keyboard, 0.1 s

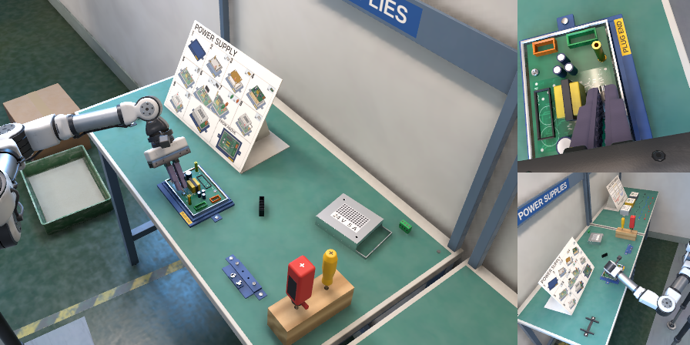R -210 1047 1025, 35 79 -51, -82 0 -57, 5. Base. Camera 1094, 0 70 72, 100 0 0

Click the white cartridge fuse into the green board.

> f2 s1 x5
